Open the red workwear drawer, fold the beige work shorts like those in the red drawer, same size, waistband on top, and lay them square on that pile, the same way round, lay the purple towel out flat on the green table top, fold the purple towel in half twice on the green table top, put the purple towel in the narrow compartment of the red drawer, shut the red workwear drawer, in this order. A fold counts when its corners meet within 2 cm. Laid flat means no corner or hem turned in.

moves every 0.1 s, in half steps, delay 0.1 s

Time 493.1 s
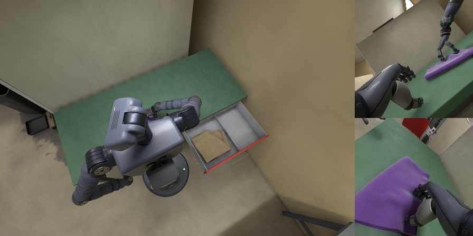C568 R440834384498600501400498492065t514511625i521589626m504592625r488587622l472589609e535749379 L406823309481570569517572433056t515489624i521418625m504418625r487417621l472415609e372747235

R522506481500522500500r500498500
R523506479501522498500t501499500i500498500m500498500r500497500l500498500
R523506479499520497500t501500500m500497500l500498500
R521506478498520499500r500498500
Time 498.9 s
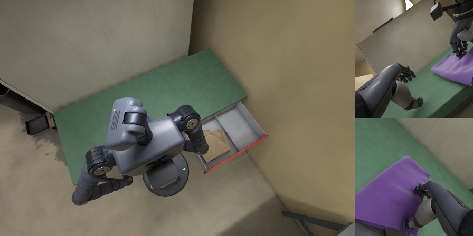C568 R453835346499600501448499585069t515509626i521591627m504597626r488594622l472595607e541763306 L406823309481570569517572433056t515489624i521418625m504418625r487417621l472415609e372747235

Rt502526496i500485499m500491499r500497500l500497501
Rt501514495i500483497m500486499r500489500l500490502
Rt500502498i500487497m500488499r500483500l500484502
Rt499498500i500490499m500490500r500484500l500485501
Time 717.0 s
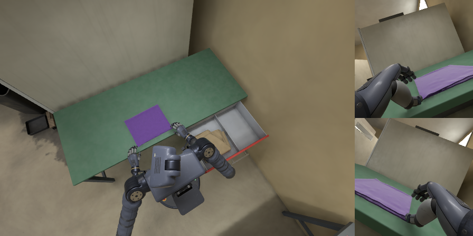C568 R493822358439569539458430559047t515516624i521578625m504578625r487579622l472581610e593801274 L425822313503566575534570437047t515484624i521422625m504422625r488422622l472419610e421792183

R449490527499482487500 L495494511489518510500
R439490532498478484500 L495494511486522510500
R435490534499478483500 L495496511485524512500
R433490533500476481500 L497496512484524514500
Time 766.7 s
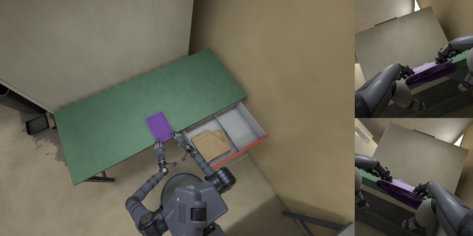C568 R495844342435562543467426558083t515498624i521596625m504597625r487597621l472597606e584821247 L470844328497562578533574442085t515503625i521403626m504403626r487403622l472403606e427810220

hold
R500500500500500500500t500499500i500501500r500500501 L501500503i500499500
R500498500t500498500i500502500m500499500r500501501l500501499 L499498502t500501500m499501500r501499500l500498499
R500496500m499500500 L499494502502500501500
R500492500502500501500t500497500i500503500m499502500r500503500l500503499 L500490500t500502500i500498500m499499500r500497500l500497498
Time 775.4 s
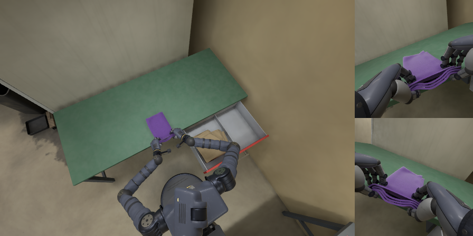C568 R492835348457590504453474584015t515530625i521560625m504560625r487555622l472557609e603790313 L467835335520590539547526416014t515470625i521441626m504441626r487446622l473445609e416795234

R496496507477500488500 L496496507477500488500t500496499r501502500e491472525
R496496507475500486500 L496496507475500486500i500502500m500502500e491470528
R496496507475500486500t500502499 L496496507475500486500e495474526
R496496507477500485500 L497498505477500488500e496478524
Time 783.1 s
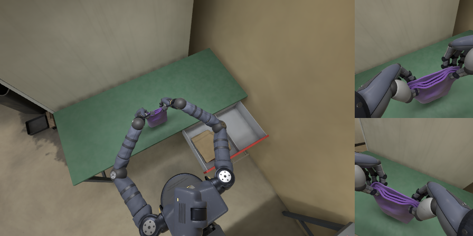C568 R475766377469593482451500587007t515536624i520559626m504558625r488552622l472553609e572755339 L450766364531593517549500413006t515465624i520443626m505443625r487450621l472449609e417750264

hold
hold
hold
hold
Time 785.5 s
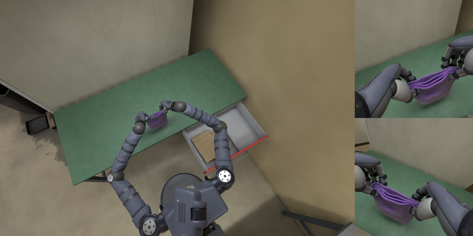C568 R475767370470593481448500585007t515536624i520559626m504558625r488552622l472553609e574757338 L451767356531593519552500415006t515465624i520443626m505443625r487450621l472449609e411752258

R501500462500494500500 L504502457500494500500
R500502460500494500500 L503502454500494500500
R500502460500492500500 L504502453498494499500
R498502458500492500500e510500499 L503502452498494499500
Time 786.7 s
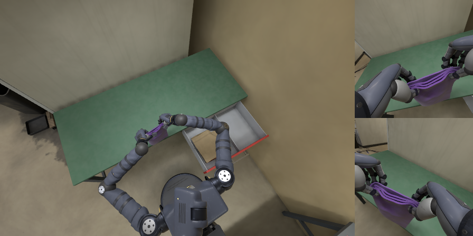C568 R475769344473593477436500577007t516536624i520558626m504558625r488552622l472553609e577759337 L453769327528593523564500423006t514464624i521443626m504443626r487450621l472449609e401756244

R501502472500496500500 L503502469500496500500
R501500477500496500500 L502500475
R499500483 L501500479497496501500
R499500487500498500500 L501502484
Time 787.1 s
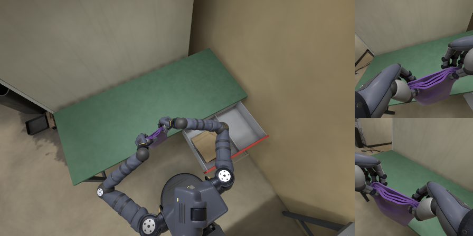C568 R475769339473593476434500575007t516536624i520558626m504558625r488552622l472553609e577760337 L453769321527593524566500425006t514464624i521443626m504443626r487450621l472449609e399756242

R500502493500498500500 L501502491
L500500496500500500500
hold
hold
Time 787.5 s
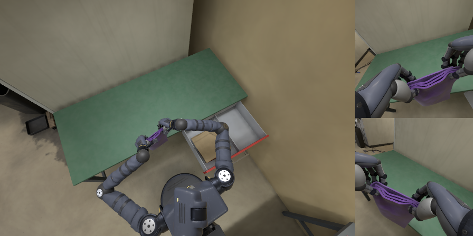C568 R474770337474593476433500574007t516536624i520558626m504558625r488552622l472553609e577760337 L453770319527593524567500426006t514464624i521443626m504443626r487450621l472449609e399756242

hold
hold
R501498498 B500500499
B499500494
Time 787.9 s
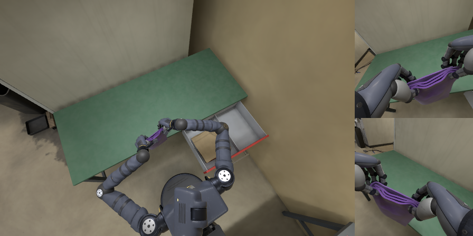C568 R474770337474593476433500574007t516536624i520558626m504558625r488552622l472553609e577760337 L453770319527593523567500426006t514464624i521443626m504443626r487450621l472449609e399756242

B498500487
B496500479
R504500500 B495500472
B494500466
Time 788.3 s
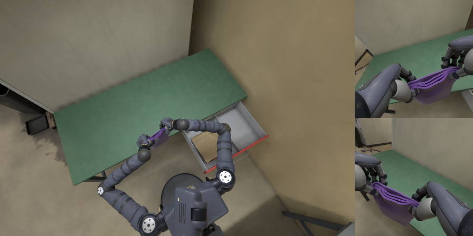C568 R480770339473593477436500577007t516536624i520558626m504558625r488552622l472553609e584760333 L458770321528593522563500423006t514464624i521443626m504443626r487450621l472449609e402756247

L503500499 B494500460
R502498501 L502500501 B492500454
B491500448
B490501443
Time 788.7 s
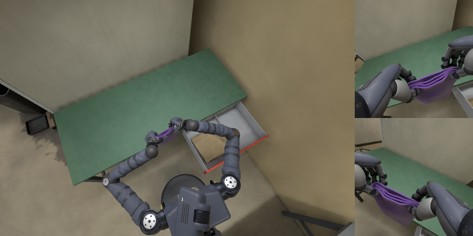C568 R498770341470593481446500584007t515536624i520559626m504558625r488552622l472553609e601760321 L474770326530593519553499415007t515465624i520443626m504443626r487450621l472449609e409756261

B490501438
B489501434
B488501430
R501500498 L501498498 B487501425
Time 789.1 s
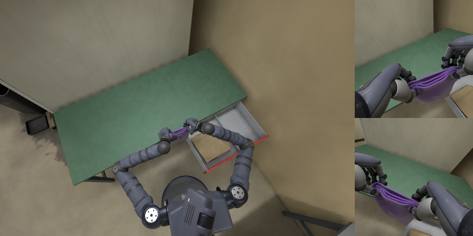C568 R524770340467593487463500593007t515536624i520558626m504558625r488552622l472553609e623760300 L498770330533593513536500407006t515465624i520443626m504443625r487450621l472449609e422756279

B487501422
B486501419
B486501418
R500498500500502500500 B486501416
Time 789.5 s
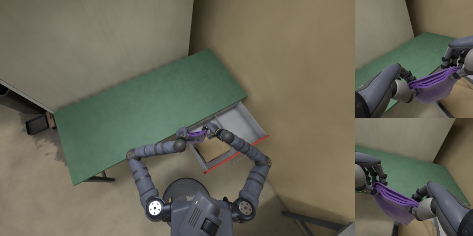C568 R557770332465593495486500599007t515536624i520558626m504558625r488552622l472553609e643760270 L529770328535593504514500401006t516465624i520443626m504444625r487450621l472449609e443756297

B486501415
B485501414
R499500497 B485501414
B486501414
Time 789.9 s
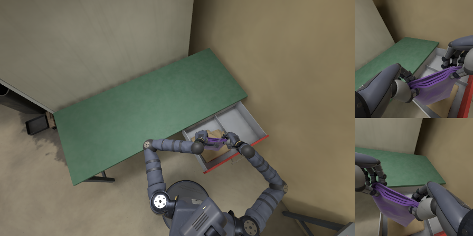C568 R588770315464593504512500599007t514536624i520558626m504558625r488552622l472553609e656760233 L560770319535594495488500401006t516465624i520443626m504444625r487450621l472449609e469756309

B486501415
B486501418
B486501420
B487501423
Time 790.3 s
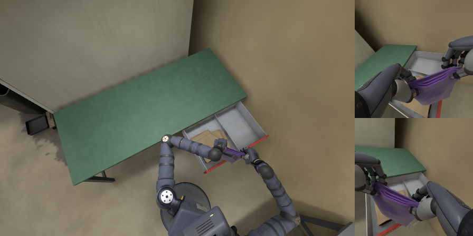C568 R613770291466593513537500593007t514536624i520558626m504558625r488552622l472553609e659760195 L587770302533594487464500407006t517465624i520443626m504445625r487450621l472449609e497756315

B488501426
B488501430
L499500502 B489501435
B490501440
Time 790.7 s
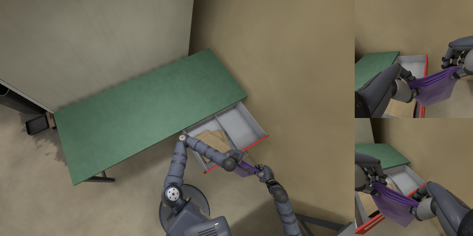C568 R630770265470593520556500583007t514536624i520558626m504558625r487552622l472553609e654760163 L607770282529594480445500417006t517465624i520443626m504445625r487450621l472449609e521756315

B490501445
R499498502 B491501450
L497500501 B493501456
B494501462
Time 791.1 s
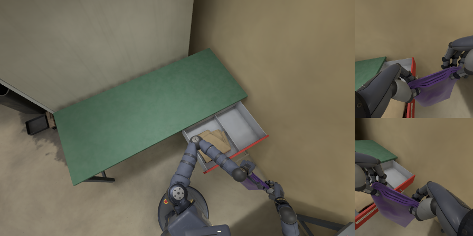C568 R638769245474593524568500573007t514536624i520558626m504558625r487552622l472553609e646760141 L618769264526594476432500427006t518465624i520443626m504445625r487450621l472449609e538756311

R501500503 B494501469
B496501476
B497500482
R498500503500498500500 L498500503 B498500488
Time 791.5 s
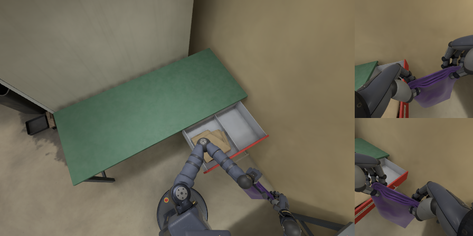C568 R642769233476593527575500567007t514536624i520558626m504558625r487552622l472553609e641760130 L623769254524594474426500433006t518465624i520443626m504445625r487450621l472449609e546756308

hold
R499500502500500500500 B505500499
B513500500
B523500499
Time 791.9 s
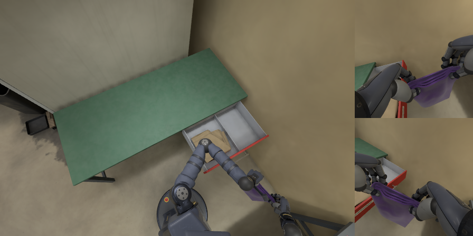C568 R642769232476593527575500566007t514536624i520558626m504558625r487552622l472553609e643760131 L624769254524593473425500434006t518465624i520443626m504445625r487450621l472449609e549756309

L507502504 B532500498
B540500498
B548500497
B555500497
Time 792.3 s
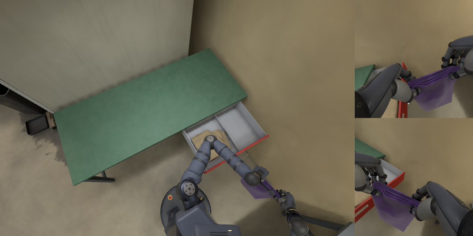C568 R656770239476593527575500566007t514536624i520558626m504558625r487552622l472553609e657760138 L637769261523593473425500434006t518465624i520443626m504445625r487450621l472449609e563756317

B560500498
B564500499
B568500498
B570500498
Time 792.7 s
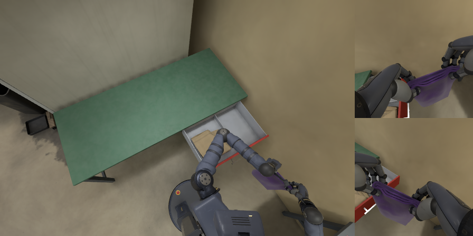C568 R679769252476593527575500566007t514536624i520558626m504558625r487552622l472553609e680760151 L661769274523593473425500434006t518465624i520443626m504445625r487450621l472449609e588756330

B570500499
B569500499
B568500499
B564500499
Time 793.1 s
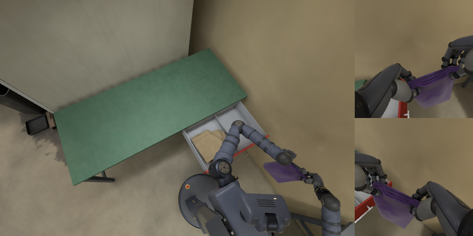C568 R705770266476593527576500566007t514536624i520558626m504558625r487552622l472553609e706760165 L687770288523593473424500435006t518465624i520443626m504445625r487450621l472449609e614756345

B559500499
B553500499
B547500499
B539500499
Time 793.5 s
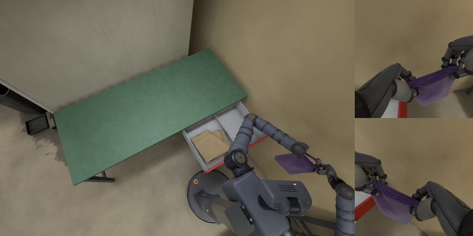C568 R727770278476593527576501565007t514536624i520558626m504558625r487552622l472553609e727760176 L709770300523593473424499435006t518465624i520443626m504445625r487450621l472449609e635756356

B531500499
B521500500
B512500500
B504500503
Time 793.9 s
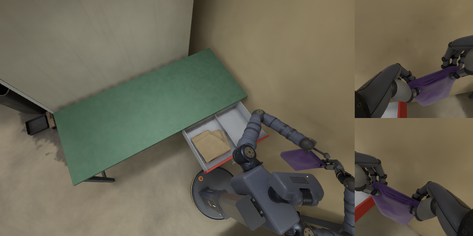C568 R738770283476593527576501565007t514536624i520558626m504558625r487552622l472553609e735760181 L720770305523593473424499435006t518465624i520443626m504445625r487450621l472449609e644756361

B501500509
B502500520
B504500531
R501502506 L501502506 B505500540
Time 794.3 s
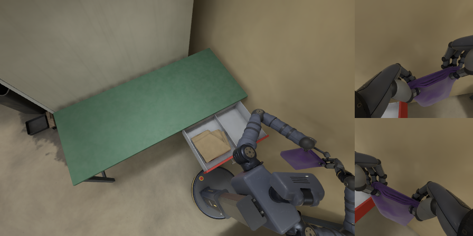C568 R736769287476593526574500568007t514536624i520558626m504558625r487552622l472553609e739760187 L718769308524594474426500432006t518465624i520443626m504445625r487450621l472449609e639756362

B506500548
L496500502 B508500556
R497498501 B509501564
B510501570
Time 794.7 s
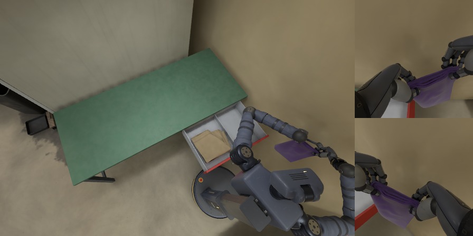C568 R730770307472593522563500578007t514536624i520558626m504558625r487552622l472553609e747760210 L708770326527593478437500422006t517465624i520443626m504445625r487450621l472449609e620756367

B510501574
B511501576
R498498499 B511501579
B511501581
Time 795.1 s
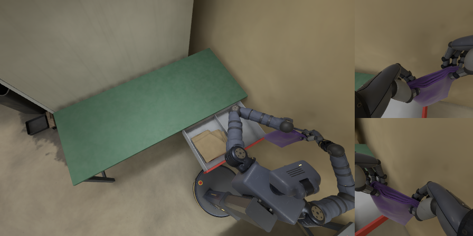C568 R714770334468593515544500590007t514536624i520558626m504558625r488552622l472553609e753760244 L689770347532593484456500410006t517465624i520443626m504445625r487450621l472449609e593757367

L497498501 B511501581
B511501579
B511501576
B510501572
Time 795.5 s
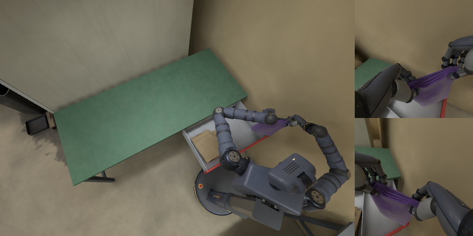C568 R691770358465593507521500598007t515536624i520558626m504558625r488552622l472553609e750760280 L663770365535593492479500402006t516465624i520443626m504444625r487450621l472449609e566756362

B509501566
B508501559
B507501552
L502500497 B506501543
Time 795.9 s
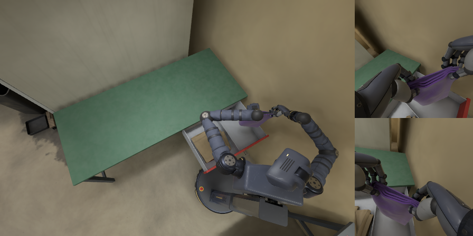C568 R669770373464593500502500600007t515536624i520558626m504558625r488552622l472553609e743760306 L640770374536593499498500400006t515464624i520443626m504444625r487450621l472449609e546756353

B505501534
R504498498 B503501524
L503498499 B501501514
R504498498m500494498 L504498498
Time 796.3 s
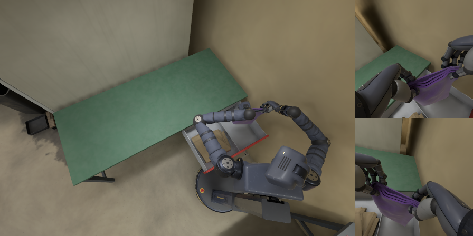C568 R657770379464593497493500600007t515536624i520558626m504558625r488552622l472553609e738760316 L629770377536593502507499400006t515464624i520443626m504444625r487450621l472449609e539757348

hold
R503500499
hold
Ri500486495
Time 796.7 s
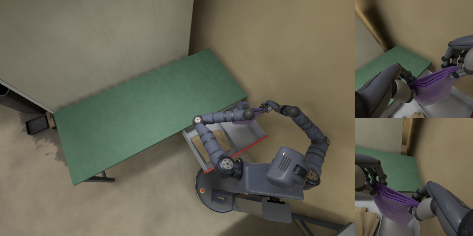C568 R657770378464593497492500600007t515536624i520558626m504557625r488552622l472553609e738760316 L629770377535593502508500400006t515464624i520443626m504444625r487450621l472449609e539757348

hold
hold
Rm501494497 B500500500
hold
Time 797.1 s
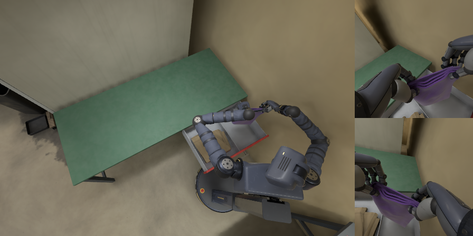C568 R657770378464593497492500600007t516536624i521558626m504557625r488552622l472553609e738760316 L629770377535593502508500400006t515464624i520443626m504444625r487450621l472449609e539756348

hold
hold
hold
hold
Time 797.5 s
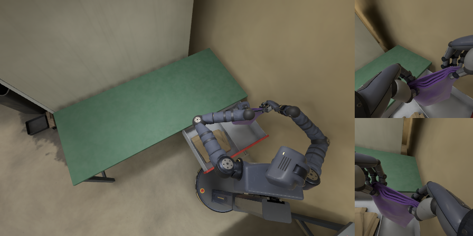C568 R657770378464593497492500600007t516536624i521558626m504557625r488551622l472553609e738760316 L629770377535593502508500400006t515464624i520443626m504444625r487450621l472449609e539756348

hold
hold
hold
hold
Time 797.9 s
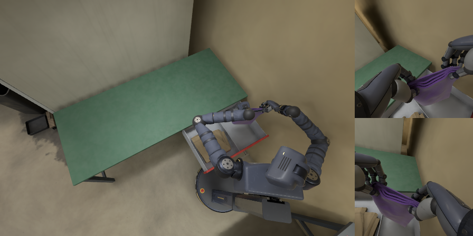C568 R657770378464593497492500600007t516536624i521558626m504557625r488551622l472553609e738760316 L629770377535593502508500400006t515464624i520443626m504444625r487450621l472449609e539756348

hold
hold
hold
hold
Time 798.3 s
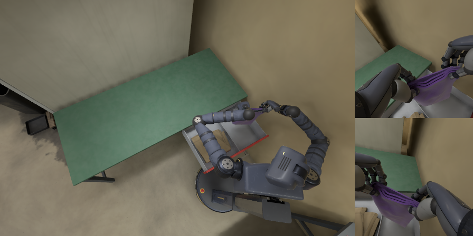C568 R657770378464593497492500600007t516536624i521558626m504557625r488551622l472553609e738760316 L629770377535593502508500400006t515464624i520443626m504444625r487450621l472449609e539756348

hold
hold
hold
hold
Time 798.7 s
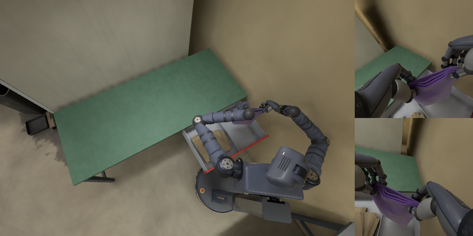C568 R657770378464593497492500600007t516536624i521558626m504557625r488551622l472553609e738760316 L629770377535593502508500400006t515464624i520443626m504444625r487450621l472449609e539756348

hold
hold
hold
hold
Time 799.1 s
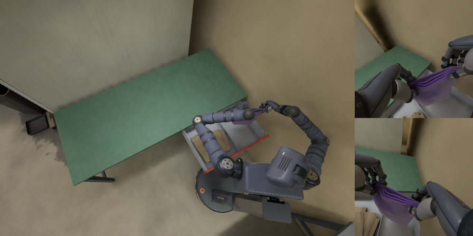C568 R657770378464593497492500600007t516536624i521558626m504557625r488551622l472553609e738760316 L629770377535593502508500400006t515464624i520443626m504444625r487450621l472449609e539756348

hold
hold
hold
hold
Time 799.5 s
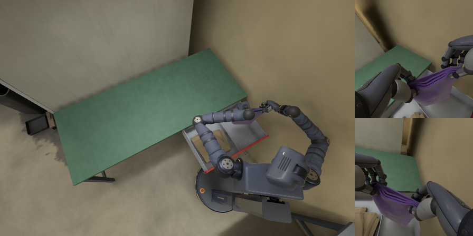C568 R657770378464593497492500600007t516536624i521558626m504557625r488551622l472553609e738760316 L629770377535593502508500400006t515464624i520443626m504444625r487450621l472449609e539756348

hold
R499500502 L500500500
R498500503 L499500502
R497500508500498500500 L497500505500498500500
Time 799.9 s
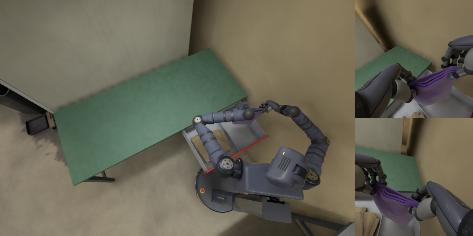C568 R657770379464593497492500600007t516536624i521558626m504557625r488551622l472553609e738760316 L629770377535593502508500400006t515464624i520443626m504444625r487450621l472449609e539757348

R496500509500496500500 L495502508500496500500
R494502513500496500500 L493502510500496500500
R491504518500496500500 L492504512500496500500
R490504522500494500500t501520493 L490504515500494500500
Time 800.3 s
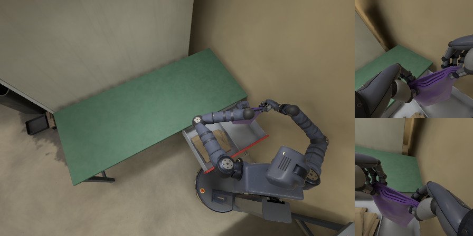C568 R656770381464593496490501600007t516536624i521558626m504557625r488551622l472553609e736760318 L628770379535593503510500400006t515464624i520443626m504444625r487450621l472449609e539757348

R488506526502494501500 L489506517500492500500
R489508528502494501500 L490508520500492500500
R489510528500492500500 L490508520502492501500
R489510528500492500500m500493497r500499500 L489510521502492501500
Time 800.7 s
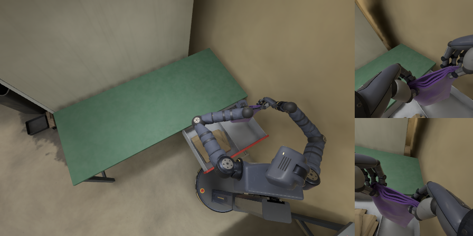C568 R654772387464593494485500599007t516536624i521558626m504557625r488551622l472553609e733761321 L626772383535594505515499401006t515464624i520443626m504444625r487450621l472449609e538758348

R486510529500492500500 L489510521500492500500
R486510529500492500500 L488512518501492498500
R487512527503492499500 L488512518501492498500
R489514528503492499500 L490514520500490500500
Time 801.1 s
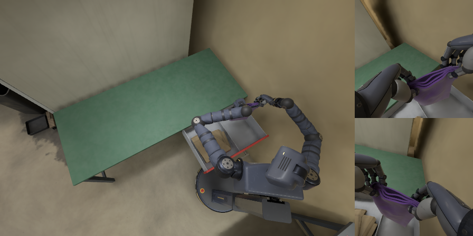C568 R651774393465593492479501598007t516536624i521558626m504557625r488551622l472553609e728761324 L623774387535593507521500402006t514464624i520443626m504444625r487450621l472449609e537759347

R489514528500492500500 L491514518500490500500
R490514527500492500500 L491516518500492500500
R490516527502492501500 L490516520502492501500
R488518526502492501500 L491516518502492501500
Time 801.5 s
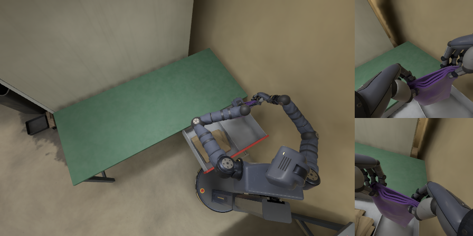C568 R649777399466593490473500596007t516536624i521558626m504557625r488551622l472553609e724762327 L621777392534593509527500404006t514464624i521443626m504444625r487450621l472449609e537760346

R488518526500492500500 L492518516500490500500
R490518527500492500500 L491518518500490500500
R491518525500490500500 L491518518500490500500
R489520524500490500500 L492518516500490500500
